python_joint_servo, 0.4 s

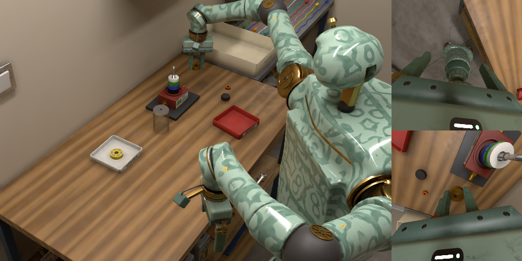R joints 34 108 -59 70 -84 80 -147, 246 -734 141, 1 1 -100, 100 -8 1, 29. L joints 123 31 -106 115 138 -94 108, 399 101 237, 0 0 -100, 0 -100 0, 110. Torso joints 334. Base. Camera 628 762 1118, -20 -74 -64, -97 22 4
right.servo_j([0.589, 1.883, -1.031, 1.217, -1.471, 1.399, -2.562])
right.gripper.move(0.029)
left.servo_j([2.154, 0.533, -1.855, 2.015, 2.409, -1.643, 1.885])
left.gripper.move(0.110)
torso.move(0.334)
base.move(0.000, 0.000, 0.000)

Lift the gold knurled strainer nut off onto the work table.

right.servo_j([0.653, 1.807, -1.359, 1.119, -1.235, 1.149, -2.430])
right.gripper.move(0.017)
left.servo_j([2.154, 0.532, -1.855, 2.015, 2.409, -1.644, 1.885])
